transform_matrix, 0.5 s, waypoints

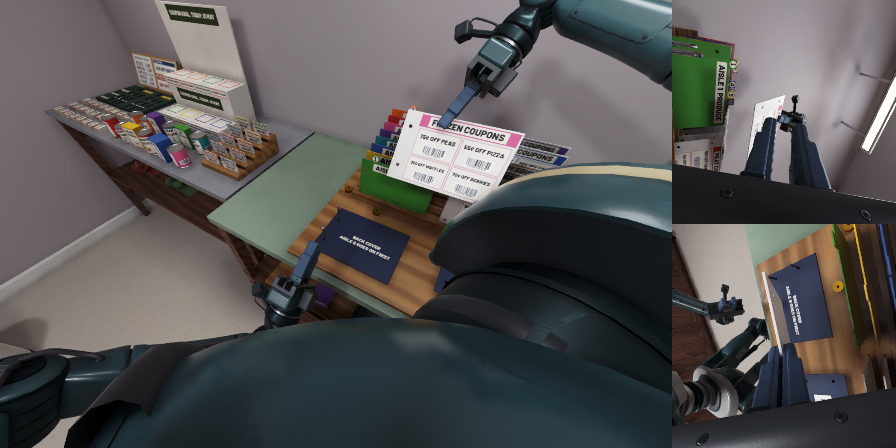R 332 -479 309, 12 57 -81, 35 -79 -50, 2. L 338 -167 131, 37 -78 50, -22 45 86, 17. Base. Head -35 49. Camera 93 -45 514, 54 -38 -75, -58 -81 0
right matrix: 0.928 0.355 0.116 0.332 0.230 -0.787 0.572 -0.479 0.294 -0.504 -0.812 0.309; gripper: 0.002
left matrix: 0.904 -0.221 0.366 0.338 0.427 0.453 -0.783 -0.167 0.007 0.864 0.504 0.131; gripper: 0.017
base: 0.000 0.000 0.000
head: -0.619 0.852

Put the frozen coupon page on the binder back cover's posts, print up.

right matrix: 0.967 0.253 0.004 0.368 0.144 -0.561 0.816 -0.348 0.209 -0.788 -0.579 0.240; gripper: 0.000
left matrix: 0.904 -0.221 0.366 0.339 0.428 0.453 -0.782 -0.167 0.007 0.863 0.504 0.131
